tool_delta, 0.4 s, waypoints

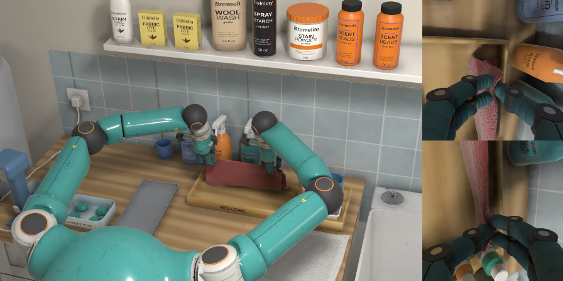R 137 1135 1630, 15 89 43, 28 -45 85, 0, tips 0 -9 145, 12 6 147, -12 6 147. L -55 1137 1685, 15 89 42, 27 -45 85, 0, tips 0 11 146, 12 -7 146, -12 -7 146. Base. Camera 1258, -3 54 84, 100 5 0

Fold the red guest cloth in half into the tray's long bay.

R501445519514500500500t500516492i500487494m500487494 L502446520514500500499t500483491i500513494m500512495
